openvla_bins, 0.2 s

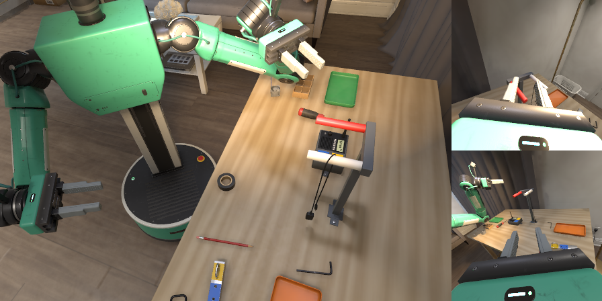R -270 95 565, 98 -10 19, 20 80 -57, 38. L 187 -182 598, 55 74 -40, -83 51 -20, 36. Camera 1588, -9 -62 -78

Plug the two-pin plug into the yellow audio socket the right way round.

149 141 134 126 122 129 88 126 162 128 130 112 122 84
